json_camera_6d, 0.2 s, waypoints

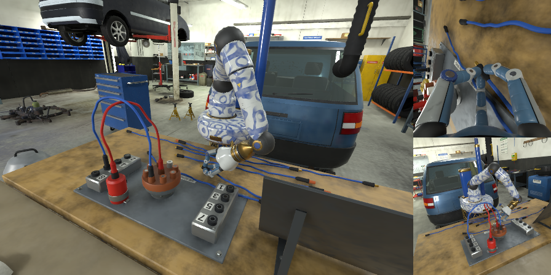R 3 116 721, -65 40 64, 49 87 -4, 9, tips 0 -11 143, 13 4 145, -13 5 145. Base. Camera 432, 3 -92 -39
{"arm": {"position": [0.003, 0.116, 0.721], "rotation": [0.577, -0.292, 0.763, 0.494, 0.869, -0.041], "gripper": 0.009, "thumb": [0.000, -0.011, 0.143], "index": [0.013, 0.004, 0.145], "middle": [-0.013, 0.005, 0.145]}, "base": [0.000, 0.000, 0.000]}

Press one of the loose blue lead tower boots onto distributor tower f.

{"arm": {"position": [0.003, 0.112, 0.718], "rotation": [0.579, -0.292, 0.761, 0.492, 0.870, -0.040], "gripper": 0.000, "thumb": [0.000, -0.004, 0.140], "index": [-0.003, 0.000, 0.137], "middle": [0.003, -0.001, 0.136]}, "base": [0.000, 0.000, 0.000]}
